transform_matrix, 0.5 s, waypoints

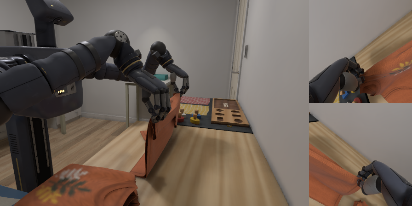R 564 -162 189, 0 0 -100, 100 0 0, 0, tips 17 49 120, 23 60 125, 5 57 124, -12 54 122, -27 56 109. L 564 214 189, 0 0 -100, -100 0 0, 0, tips 19 -47 121, 27 -58 126, 4 -55 125, -12 -51 122, -28 -54 109. Base. Camera 715 -663 355, -28 93 -24, 96 29 1
right matrix: 0.000 1.000 0.004 0.564 1.000 0.000 -0.004 -0.162 -0.004 0.004 -1.000 0.189; gripper: 0.000; thumb: 0.017 0.049 0.120; index: 0.023 0.060 0.125; middle: 0.005 0.057 0.124; ring: -0.012 0.054 0.122; little: -0.027 0.056 0.109
left matrix: 0.000 -1.000 0.004 0.564 -1.000 0.000 0.000 0.214 0.000 -0.004 -1.000 0.189; gripper: 0.000; thumb: 0.019 -0.047 0.121; index: 0.027 -0.058 0.126; middle: 0.004 -0.055 0.125; ring: -0.012 -0.051 0.122; little: -0.028 -0.054 0.109
base: 0.000 0.000 0.000

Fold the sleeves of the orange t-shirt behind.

right matrix: 0.000 1.000 0.004 0.574 1.000 0.000 -0.003 -0.161 -0.003 0.004 -1.000 0.164; thumb: 0.020 0.070 0.108; index: 0.020 0.041 0.117; middle: 0.005 0.050 0.121
left matrix: 0.001 -1.000 0.004 0.574 -1.000 -0.001 0.000 0.214 0.000 -0.004 -1.000 0.164; thumb: 0.020 -0.072 0.107; index: 0.019 -0.039 0.118; middle: 0.005 -0.047 0.121
